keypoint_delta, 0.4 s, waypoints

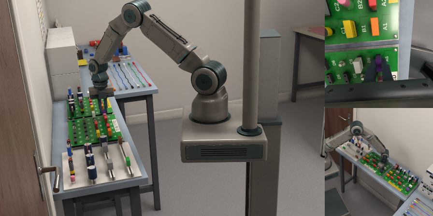R -319 677 1735, 0 100 0, 97 0 24, 12. Base. Camera 725, -2 36 93, 100 6 0

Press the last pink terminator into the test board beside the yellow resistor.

R500495499485500497516500505 B500500500
